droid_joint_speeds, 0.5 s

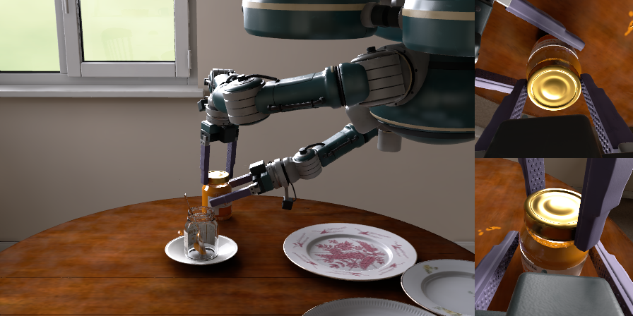R joints 50 -10 -98 51 -32 -26 101, 440 192 54, 69 63 -35, 68 -74 0, 80. L joints 74 34 -75 75 73 -86 -150, 438 192 102, 11 -2 -99, 15 99 0, 60. Torso joints 514. Camera -558 1130 560, 67 -68 -29, -71 -70 0

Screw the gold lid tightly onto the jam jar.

[0.06, 0.39, -0.09, 0.78, 0.23, -0.39, -0.22, 0.00, 0.06, -0.04, 0.03, -0.21, 0.02, -0.02, -0.07, 0.37, 0.000]
